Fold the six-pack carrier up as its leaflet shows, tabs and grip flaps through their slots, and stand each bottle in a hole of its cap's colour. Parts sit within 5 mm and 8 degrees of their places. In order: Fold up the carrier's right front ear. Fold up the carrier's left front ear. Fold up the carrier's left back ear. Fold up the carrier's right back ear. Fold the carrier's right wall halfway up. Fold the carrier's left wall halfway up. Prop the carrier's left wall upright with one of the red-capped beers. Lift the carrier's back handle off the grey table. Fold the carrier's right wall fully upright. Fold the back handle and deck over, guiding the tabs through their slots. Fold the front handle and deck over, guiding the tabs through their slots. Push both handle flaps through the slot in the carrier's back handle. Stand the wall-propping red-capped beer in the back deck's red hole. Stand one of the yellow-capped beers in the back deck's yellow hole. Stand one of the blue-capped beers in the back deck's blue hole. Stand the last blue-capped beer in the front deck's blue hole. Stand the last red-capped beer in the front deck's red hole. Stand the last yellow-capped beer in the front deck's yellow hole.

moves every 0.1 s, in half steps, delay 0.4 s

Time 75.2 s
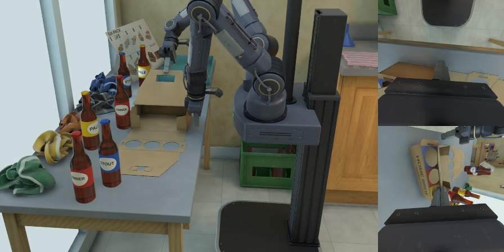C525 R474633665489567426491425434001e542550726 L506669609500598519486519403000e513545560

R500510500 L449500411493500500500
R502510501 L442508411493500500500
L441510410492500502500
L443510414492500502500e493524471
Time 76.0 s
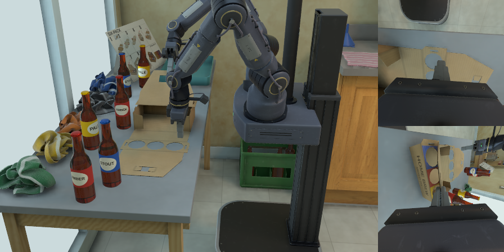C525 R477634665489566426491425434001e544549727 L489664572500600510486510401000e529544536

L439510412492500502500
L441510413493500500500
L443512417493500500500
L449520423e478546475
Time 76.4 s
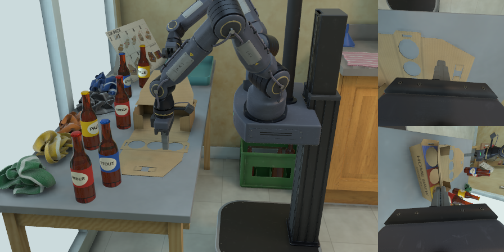C525 R477634665489566426491425435001e544549727 L478666556500600506486506401000e527549530

L455528435
L471536458
L486538478
L496526492
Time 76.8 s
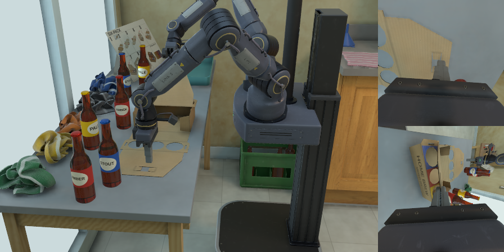C525 R477634665489566426491425435001e544549727 L464669536501600500486500401000e522557526

hold
hold
hold
hold
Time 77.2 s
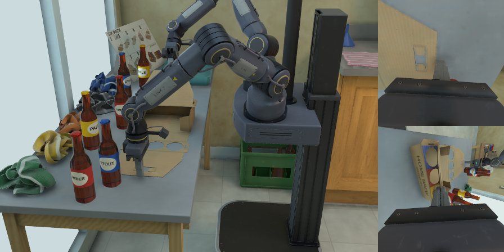C525 R477634665489566426491425435001e544549727 L459675528501600500486500401000e518566522

L500504500
L499510497
L499510497
L501506498
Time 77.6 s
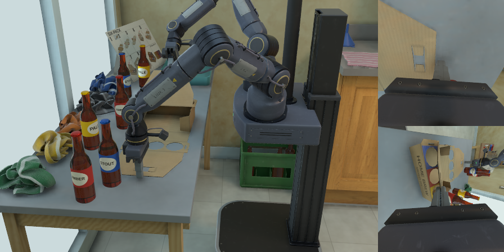C525 R477634665489566426491425435001e544549727 L458677528500600500486500401000e517567522

hold
hold
L501500506
L502500511500498500500
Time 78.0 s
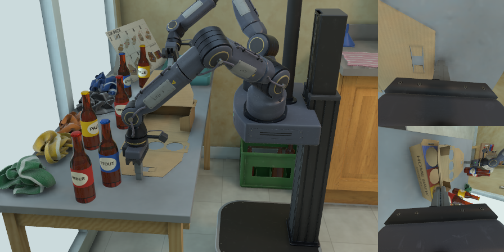C525 R477634665489566426491425435001e544549727 L458678528500600500486500401000e517568522

L503498517
L504498515
L503494509
L503486509502500501500
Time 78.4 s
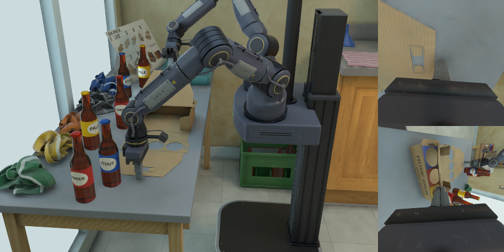C525 R477634665489566426491425435001e544549727 L458678528500600500486500401000e516568522

L504458512512500501500
L503430517521500498500
L504416529529502496500
L504412539534502497500
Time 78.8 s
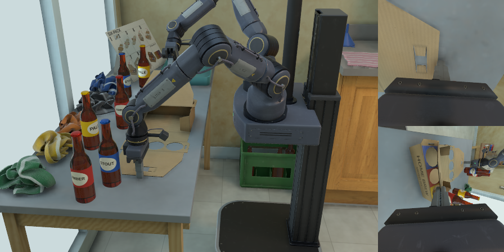C525 R477634665489566426491425434001e544549727 L458678530500600499487499401000e516567523

L507420549537500496500e531494480
R502506497 L508430555539500496500
L509444557541502494500
L508454552541502494540
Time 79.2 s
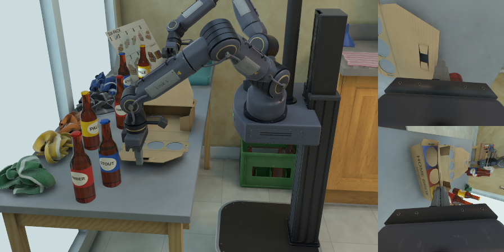C525 R477634665489566426491425434001e544549727 L459664533502599514487514402000e522563521

L505462518538500495540
L500478478531500497540
L497516459521500498540
L496554463513500499540
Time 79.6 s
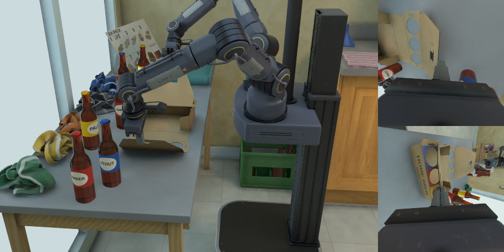C525 R477634665489566426491425434001e544549727 L460650542505592539488539409000e527562518

L497574466507500500530
L497572469504500501500
L499546480
L500514493
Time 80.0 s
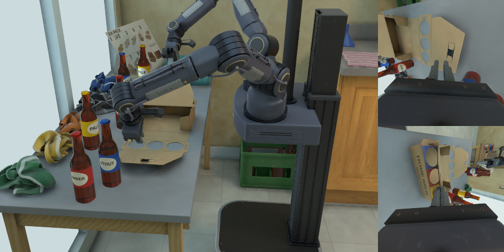C525 R477634665489566426491425435001e544549727 L459649538508583556489556418019e527569513

hold
hold
L506528523
L506552543503500499500
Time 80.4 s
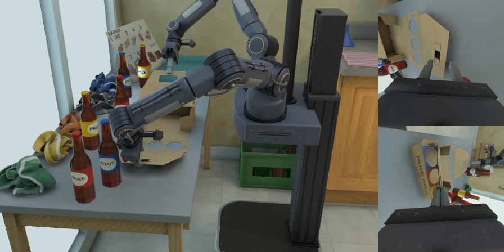C525 R476634665489566426491425435001e544549727 L459661533508581559489559420042e524580509

L508522545508500498500
L506470531513500499500
L504442522516500499500e512490496
L504436522516500499482e512490496
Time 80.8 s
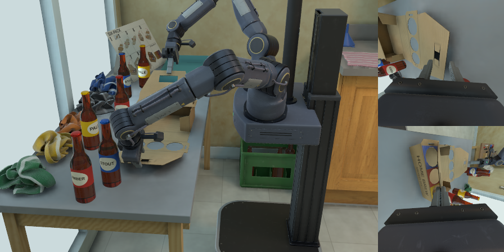C525 R476634665489566426491425435001e544549727 L459665536508581558489559420042e524580509

L505420525518500498500
L506406531521500498500
L505434521514500497500
L504474508
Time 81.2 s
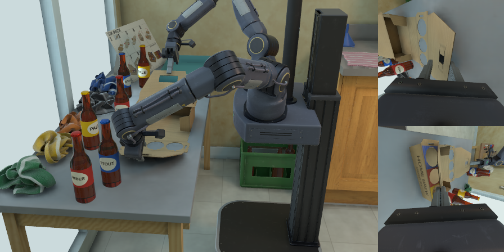C525 R476634665489566426491425435001e544549727 L460660542509575566490566426042e524581509

hold
L502498501502500501476
hold
L502500501500500500500
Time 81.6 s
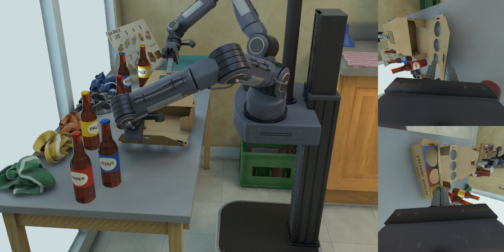C525 R476634665489566426491425435001e544549727 L461645547510568573491574433024e527576509

hold
hold
hold
L502498501
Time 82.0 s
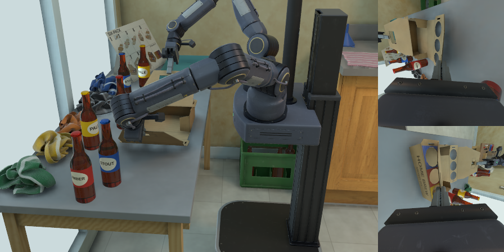C525 R476634665489566426491425435001e544549727 L461645547509567574491574434001e527576509

hold
L501498503
hold
hold
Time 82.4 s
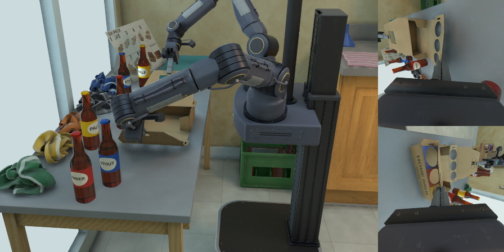C525 R476634665489566426491425435001e544549727 L460645547509567574491574433001e527576509

hold
L504458515
L504418532
L508402552
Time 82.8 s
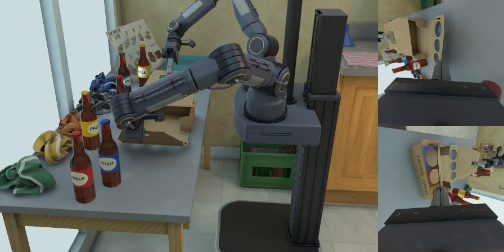C525 R476634664489566426491425435001e544549727 L460645547510567573491574433001e527576509

L509410565
L510430566
L509452560e509476511
L508466555
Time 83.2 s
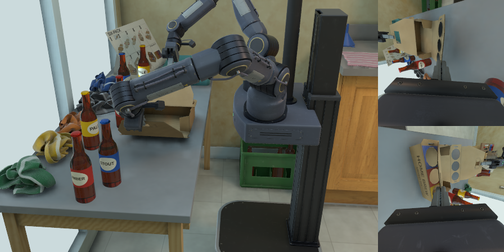C525 R476634664489566426491425435001e544549727 L461635550509568573491573433001e529570511

L508468555
L511466576
L513470597
L515482608
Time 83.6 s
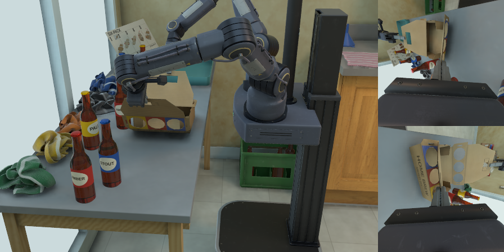C525 R476634665489566426491425435001e544549727 L462622562509568573491573432001e532560516

L514498602
L514512595
L512524584e474508509
L511534568
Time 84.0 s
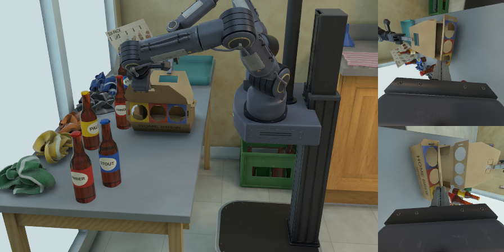C525 R476634665489566426491425435001e544549727 L465615579509568573491574433001e533555520

L510540553
L507538536
L506534523
L504530515
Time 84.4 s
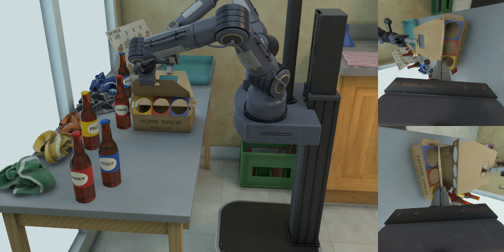C525 R476634665489566426491425435001e544549727 L467618598509567574491574434001e530553523

L504528512
L503524509
L503522507
L504520505
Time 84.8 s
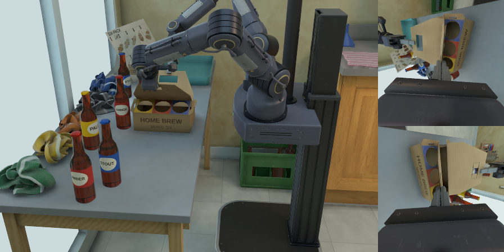C525 R476634665489566426491425435001e544549727 L468626605509567574492575434001e525556524

L502518504
L502518504
L503516502
L504516505
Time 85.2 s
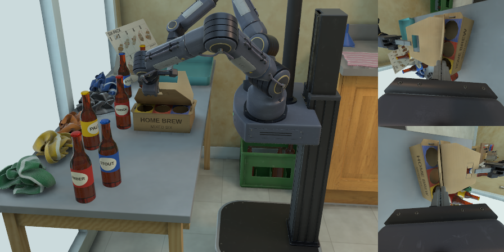C525 R476634665489566426491425435001e544549727 L468631607509567574491574434001e522559524

L504512508
hold
hold
R501500496 L504504505
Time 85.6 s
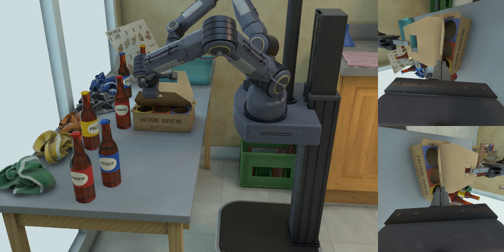C525 R477634665489566426491425434001e544549727 L468633606509566574491575434001e521560523

R499494494503498499535 L505498503497500501535
R499494494 L505496503
hold
hold
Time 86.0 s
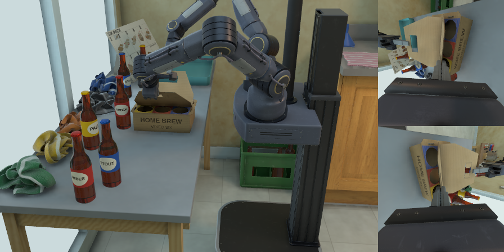C525 R477634665489566426491425434001e544549727 L468633606509566575491575435001e521561523

hold
hold
R502496497 L501494503
R499480477 L504478522
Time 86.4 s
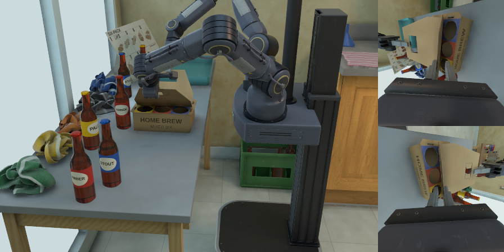C525 R476633664490567426491426434021e544548726 L468633607509567574491575434028e522560524

R497460459 L508460542
R497450452 L510450548
R495448458 L508448542
R498444474 L505444525
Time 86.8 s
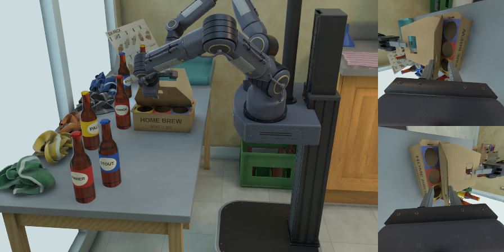C525 R476633664490567427491426434036e544548726 L468633607509567574491574434036e522559524

R501442491503500499523 L501444506499500497500
R501456488514500497500 L501462488502494487500
R499472477527500497540 L500488478505488475497
R497482469535500495540 L498504472507486469500e489522485
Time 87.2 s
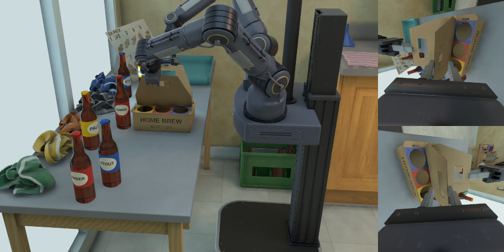C525 R475624655490567427491426433036e544544721 L470623616509567574491574433036e522554529

R497484469537500496540 L498504472506486467500e489524485
R499484470537500496536 L498502474507484466500
R501484471537500496500 L500502476506484467497
R499488470537500496500 L501508481506484467500
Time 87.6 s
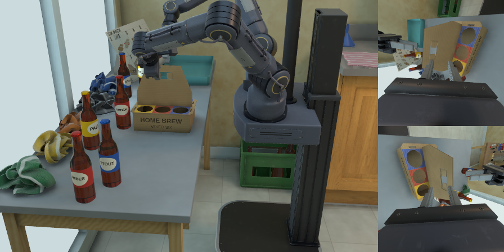C525 R474614651491576436490435424041e547539715 L469616614513564575504576435036e524552529

R498494467535500495500 L501512488506486467500
R497502466535500495500 L502514504506486467500
R497508469537500496500 L505512518506484467497
R498516474537500496500 L506510526506484467500
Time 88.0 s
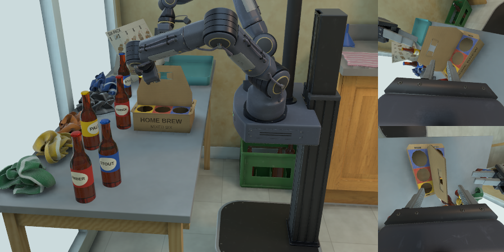C525 R473611644494591459488459410085e544535705 L468617608519557580530574440030e522556527

R499522480534500497500 L505508525504484469500
R501534488526500498500 L505508525506484467500
R503538495516500499460 L506508526506484467497
R503526499506500499460 L506506526506484467500
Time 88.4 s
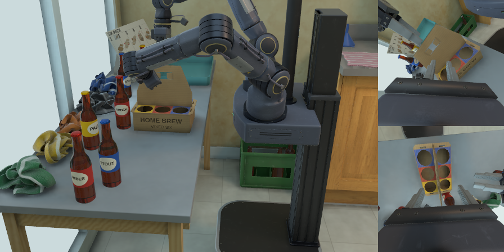C525 R472612637498599484487484402085e537536693 L469620609523548584554566448027e519560526

R502508501500500500460 L506504526504484469500
R503498502499500502460 L506506526506486470500
R503498502500500500460 L506506526507486469500
R502500501500500500460 L505504528506484467500
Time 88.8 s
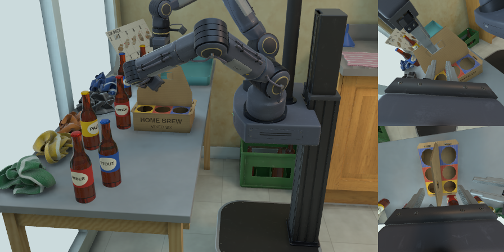C525 R472619635500600501487501401085e531538683 L469622614524540589574552457024e516562527

R502500501500500500464 L503504527506484467497
L505504528506484467497
L506504526506484467500
L508502527506484467497
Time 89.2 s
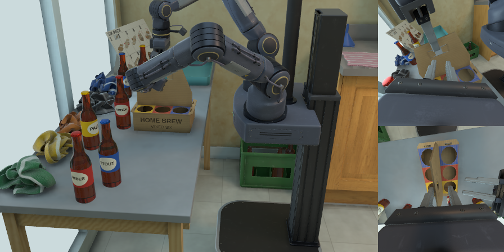C525 R472619635500600501487501401029e531538682 L470623620522530593588535468024e513565527

L505502528505486472500
L506504533503490478500
L507506536502492487500e485518504
L506504526
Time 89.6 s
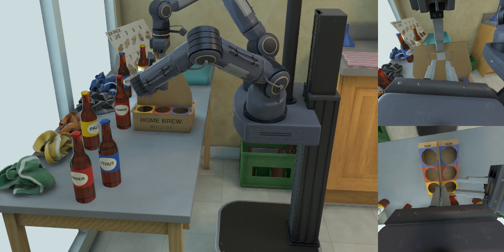C525 R472619635500600501487501401003e531538682 L471624625517522596597513480021e511568527

hold
hold
hold
hold
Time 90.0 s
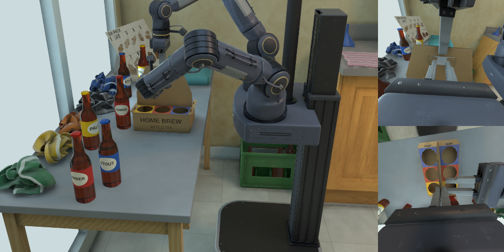C525 R472619635500600501487501401003e531538682 L472625632513518598599500486021e509570528

hold
R504498505
hold
hold
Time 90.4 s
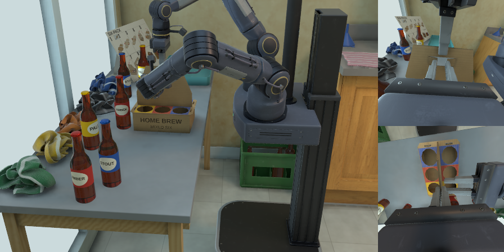C525 R472619635500600501487501401003e531538682 L472625632513518598599500487021e509571528

hold
L504500512
L505502525500502500503
L507504532
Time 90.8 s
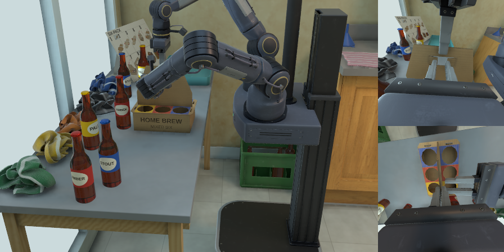C525 R472619635500600501487501401003e531538683 L472625632513518598599500487021e509571528

L506504531500500500513
L505504528
L505504528500500500525
hold
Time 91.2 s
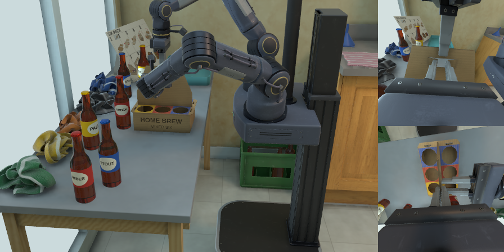C525 R472619635500600501487501401003e531538683 L472626635514517597599500486021e508571529

L505504513
hold
hold
hold
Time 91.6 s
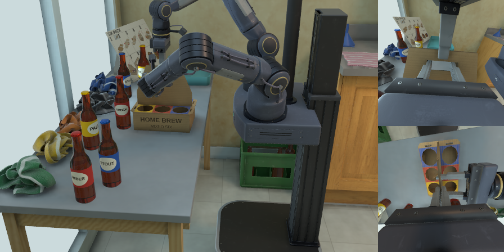C525 R472619637500600502486502401003e531538683 L473626639514517598599500486050e505573531

L503504509497500501490
hold
hold
hold
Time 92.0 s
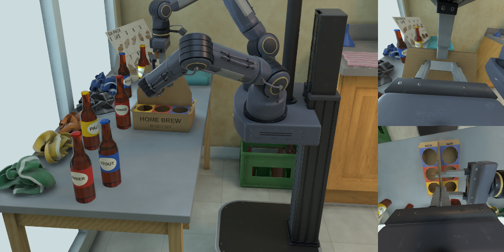C525 R472619637500600502485502401003e531538683 L473626639514516598599500486052e505573531

hold
L501500503
L501498496
L501496488
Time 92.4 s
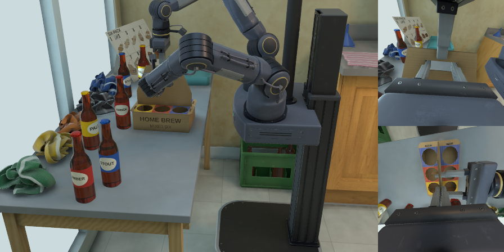C525 R472619636500600501486501401003e531538683 L473626640513517598599500486044e505573531

R502498501500500500532 L497492469
L495488441
L493482429
L494474438
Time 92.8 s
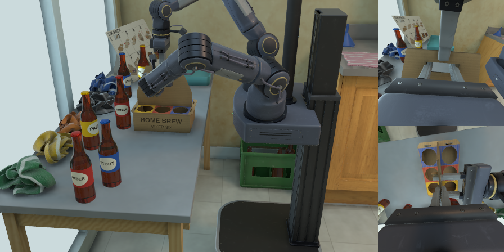C525 R472619635500600501487501401003e531538683 L473627640514518598599500486042e505573531

R503482502 L495468451
R503450502 L496466456
R487442498499500502500 L495458458497502501500
R459466493500500507500 L493446461491502503500
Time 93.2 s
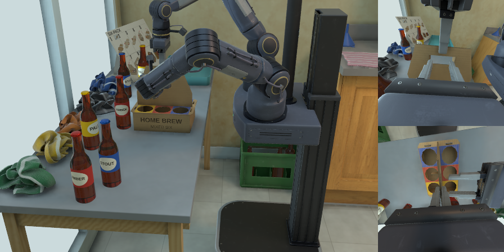C525 R472619635500600501487501401011e531538683 L471624628513518598599500487042e510569527

R428494489500500510506 L485450451481504506500
R408504485501500513500 L479468429472506509500
R399508484503500514518 L471488412466508510500e519472511
R398510483501500516500 L471496409463510511500e509484508
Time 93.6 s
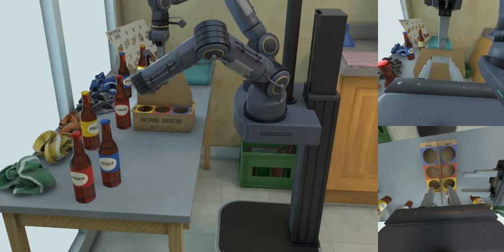C525 R470611635499600500487500401035e532537683 L470616618514519597599500486042e516564525

R402514483501500516528 L471500409463510511503
R405520486501500516500 L470500406462508513500
R423522488501500513500 L471502409463508511507
R440522492500500510500 L471502409463508511500
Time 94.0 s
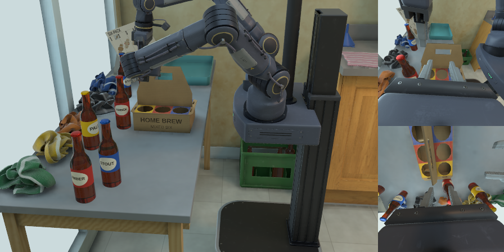C525 R451612632491600502487500401045e523544675 L464610603516540590598503481042e523554528

R462516495502500508500 L471502409463508511511
R484506499 L471502409462508513500
L471502409462510513504
R503498502 L471502409463510511500
